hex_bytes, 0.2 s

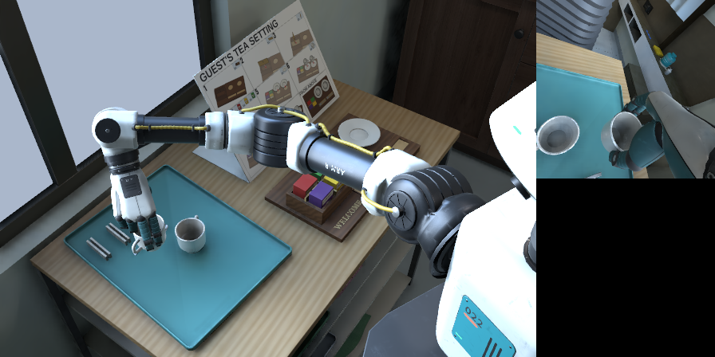R -253 923 739, 0 100 0, 33 0 -94, 58, tips 15 9 124, 24 81 126, 6 82 125, -10 41 57, -22 42 51. Base. Camera 1061, -1 72 69, 100 1 0

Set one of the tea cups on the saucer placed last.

7F87FF8048008008008C8800800800800800800800800800800800800800800800801826778
